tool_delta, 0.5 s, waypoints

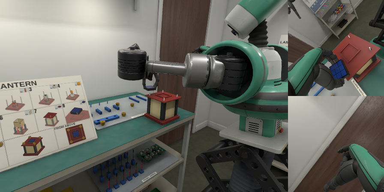R 400 87 1273, -40 76 51, -47 -65 60, 72, tips 16 -12 123, 15 106 123, 6 44 74, -10 40 66, -21 39 59. L 44 231 914, 0 100 0, -89 0 -46, 49, tips 15 -14 124, 24 -77 125, 6 -77 125, -10 -42 56, -22 -42 51. Base. Camera 416, 1 30 95, 100 -4 0

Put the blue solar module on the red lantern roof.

R500500500500500500499t500500500m500500500l500500500 L557441514502501474486t502478497i499511498m500511497r500501501l501501501 B500500500
